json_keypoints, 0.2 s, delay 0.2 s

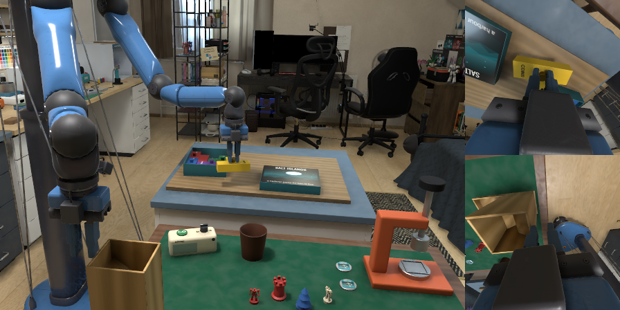R 364 -703 180, -4 2 -100, -100 -7 4, 22. L 575 3 123, 1 0 -100, -96 -26 -1, 16. Base. Camera 702 -1304 592, -9 94 -33, 99 11 2
{"right": {"points": [368.6, -705.0, 299.6, 384.9, -701.4, 179.0, 343.4, -704.3, 180.5]}, "left": {"points": [574.2, 3.1, 243.1, 557.7, -1.4, 123.0, 592.0, 8.0, 123.2]}, "base": [0.0, 0.0, 0.000]}

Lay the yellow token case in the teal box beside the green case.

{"right": {"points": [372.6, -706.4, 296.5, 390.7, -703.1, 175.9, 347.3, -706.3, 177.2]}, "left": {"points": [556.7, 49.4, 241.8, 549.7, 42.4, 121.8, 563.7, 57.3, 121.8]}}
